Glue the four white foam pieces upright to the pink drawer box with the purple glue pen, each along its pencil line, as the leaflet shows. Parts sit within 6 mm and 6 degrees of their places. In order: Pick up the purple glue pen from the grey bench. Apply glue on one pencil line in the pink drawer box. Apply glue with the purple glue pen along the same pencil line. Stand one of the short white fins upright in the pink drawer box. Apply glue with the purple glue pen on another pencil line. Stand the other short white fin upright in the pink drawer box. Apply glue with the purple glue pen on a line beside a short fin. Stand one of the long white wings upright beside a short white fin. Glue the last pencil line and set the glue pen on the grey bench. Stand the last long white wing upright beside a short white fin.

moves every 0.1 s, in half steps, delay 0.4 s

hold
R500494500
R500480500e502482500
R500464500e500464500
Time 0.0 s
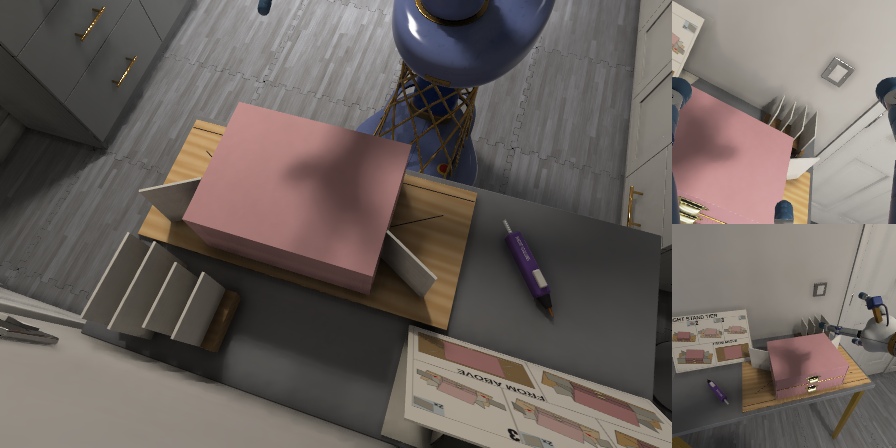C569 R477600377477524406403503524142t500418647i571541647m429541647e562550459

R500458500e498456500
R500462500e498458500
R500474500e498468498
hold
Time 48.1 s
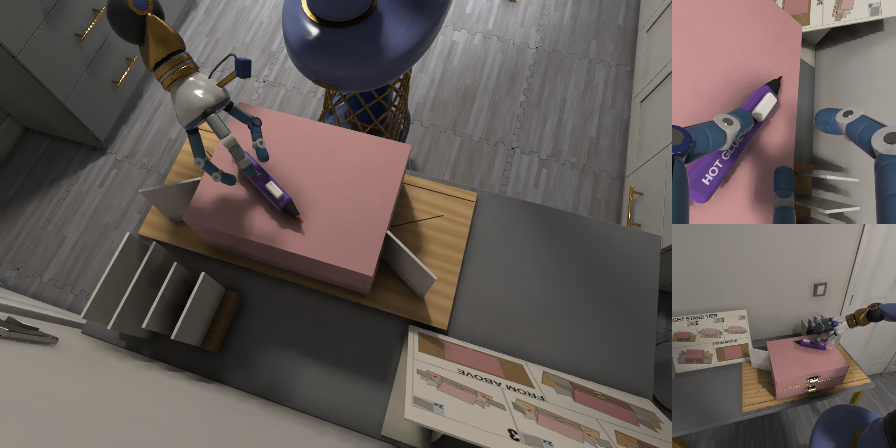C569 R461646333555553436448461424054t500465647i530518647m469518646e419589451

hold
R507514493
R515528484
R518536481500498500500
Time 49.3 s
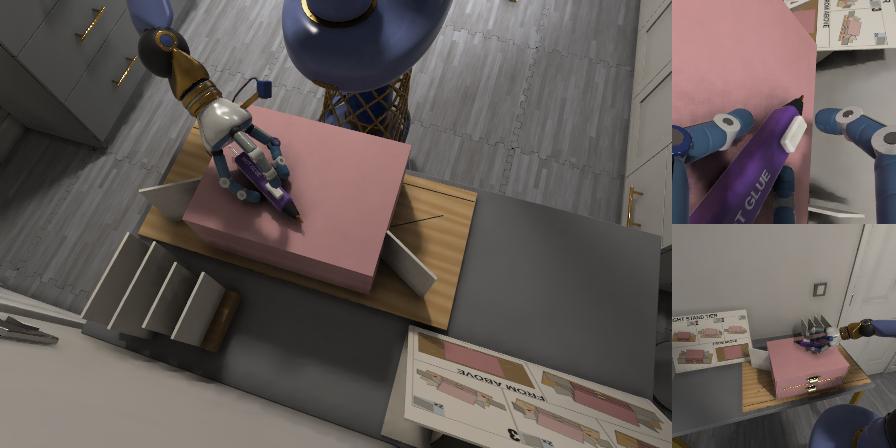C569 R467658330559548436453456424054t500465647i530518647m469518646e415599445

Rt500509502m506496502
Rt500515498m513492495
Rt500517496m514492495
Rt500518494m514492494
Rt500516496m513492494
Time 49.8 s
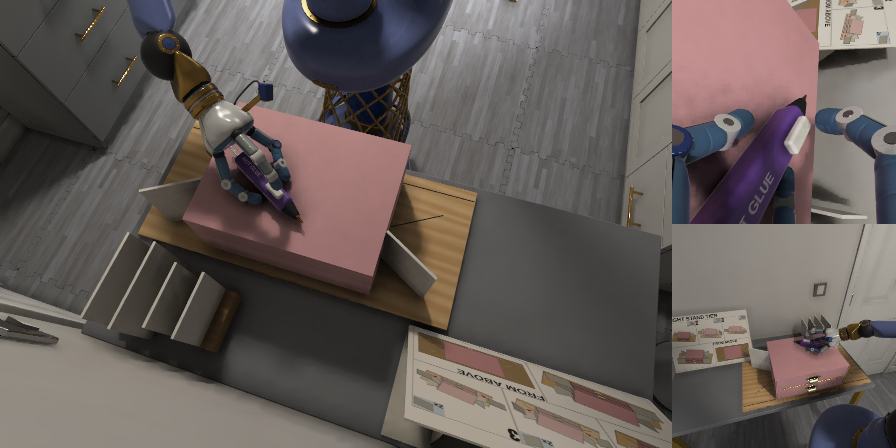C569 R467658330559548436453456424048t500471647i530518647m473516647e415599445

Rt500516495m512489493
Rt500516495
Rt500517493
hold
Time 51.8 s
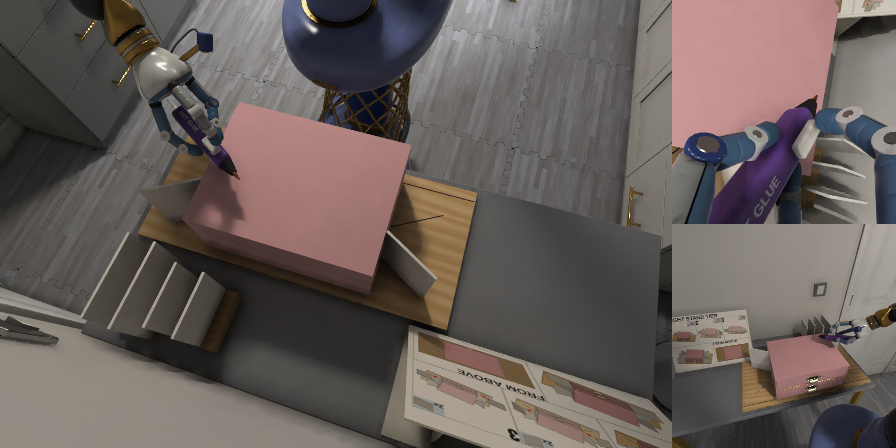C569 R434648352550567445459463417035t500487647i530518647m479519646e424584460

R474568540519500518500
R498586532521500518500
R514590525521500518500
R521580516514500515500
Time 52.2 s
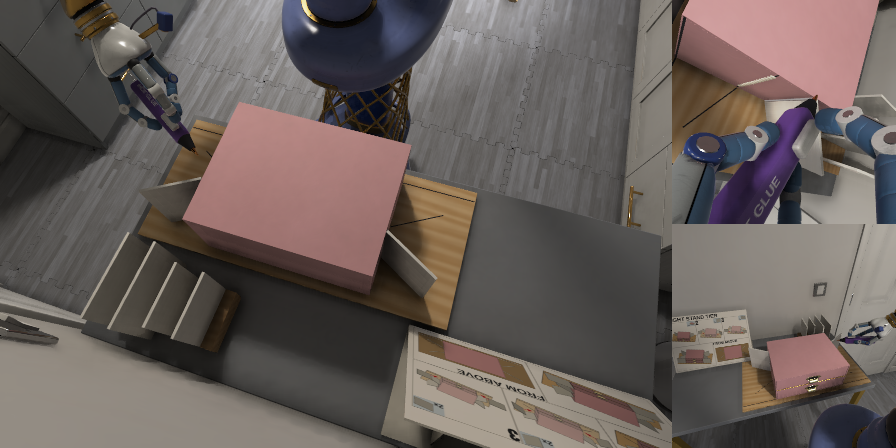C569 R421653363542577453462468413035t500487647i530518647m479519646e426581463

R521562506507500507500
R518546501
R514532499502500502500
R509516497502500502500
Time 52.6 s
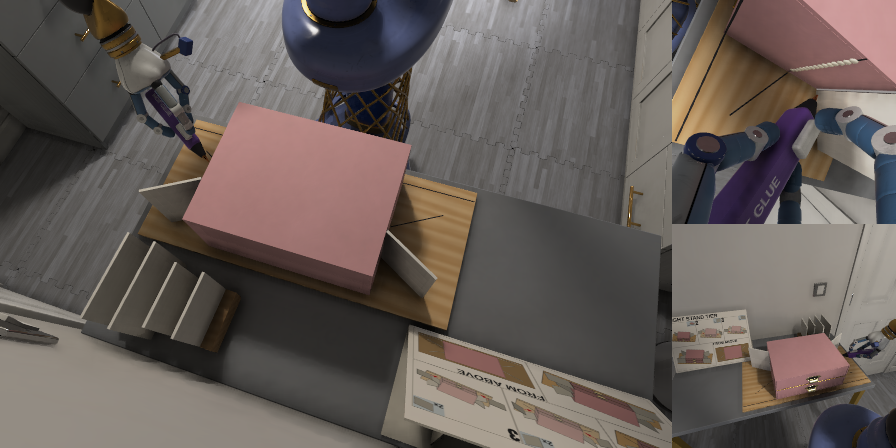C569 R422672369533587463465475410035t500487647i530518647m479519646e426579458

hold
R500498500
hold
R502498500
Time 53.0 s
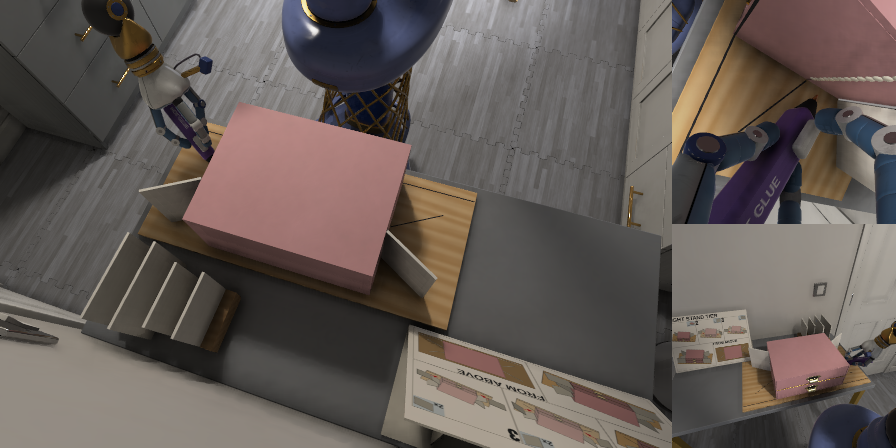C569 R425680368532588465466476409035t500487647i530518647m479519646e425580455

R511502498e498504502
R519506495
R521506496
R517506495
R511504496
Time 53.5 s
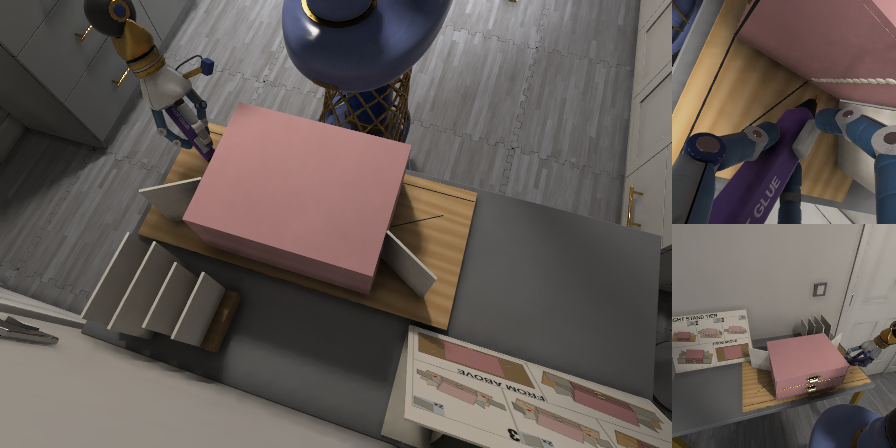C569 R426680368532588465466476409035t500487647i530518647m479519646e424580455

R504500499
hold
hold
Ri491495500
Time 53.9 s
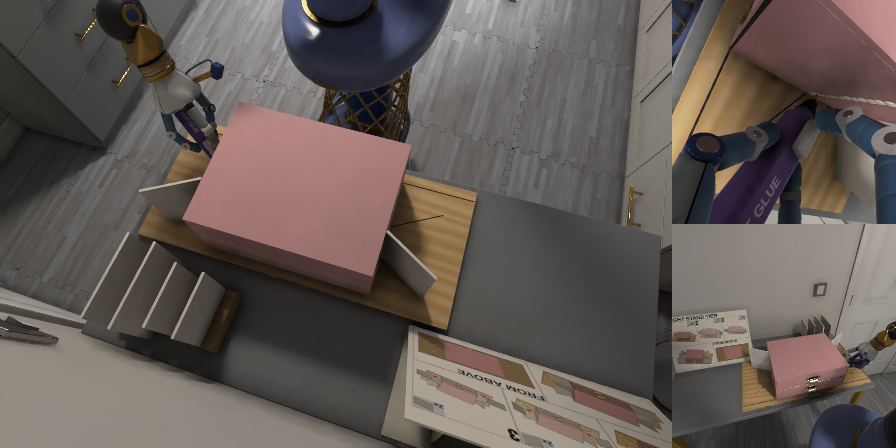C569 R430682367531588465466476409035t500487647i530518647m479519646e424580454

Ri494496502
Ri486492495
Ri486492495
Ri486492494
Ri487493493m512487494
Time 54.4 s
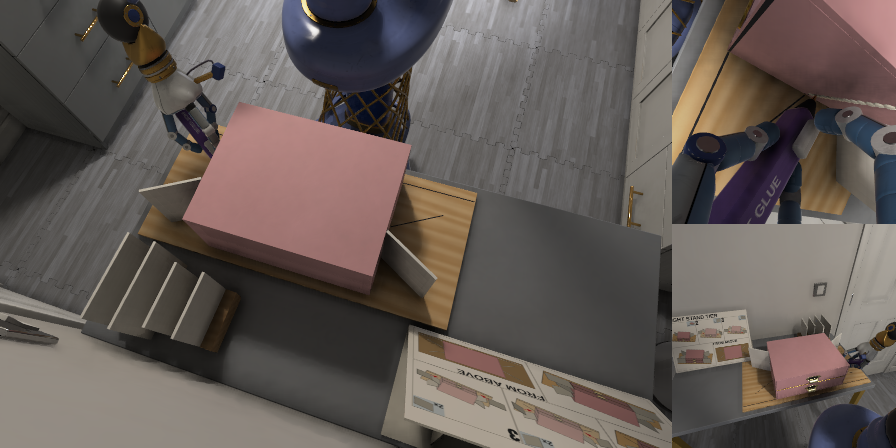C569 R430682367531588465466476409032t500487647i527516647m479519646e424580454

Ri487493493
Ri487494493
Ri487494493
Ri487495493m514488494
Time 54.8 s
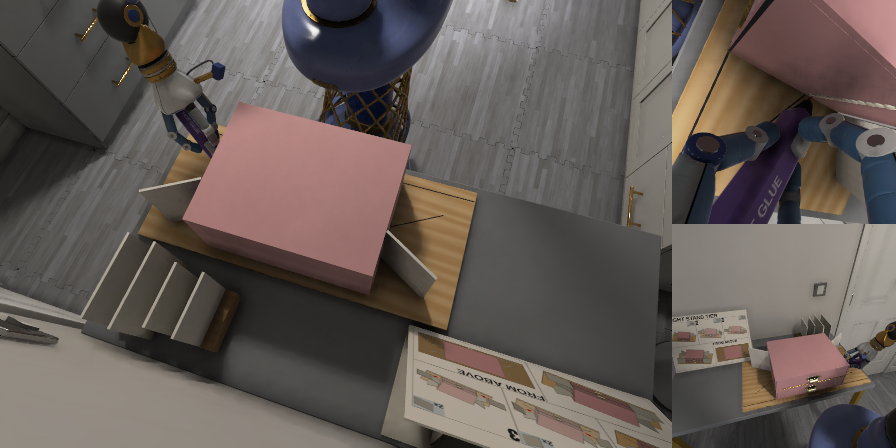C569 R430682367532588465466476409025t500487647i517509645m478519646e424580454

hold
hold
R505488497
R507476493
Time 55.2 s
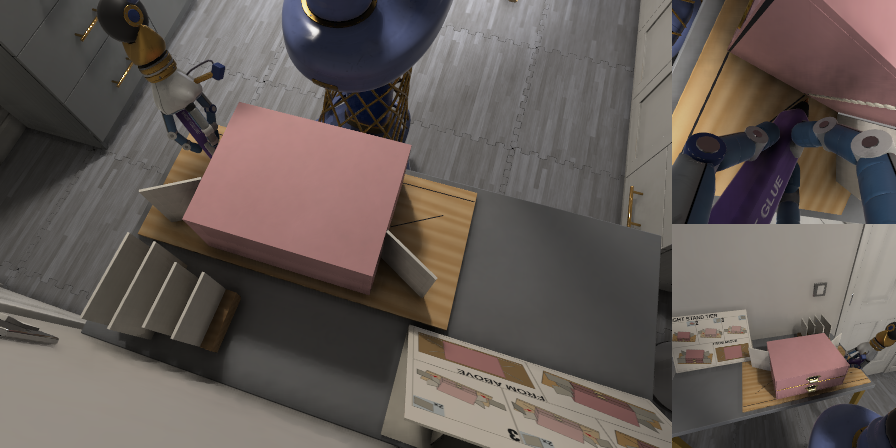C569 R430682367532588465466476409022t500487647i513507642m477518646e424580454

R505470495
R502470498
R500468500
R500468500
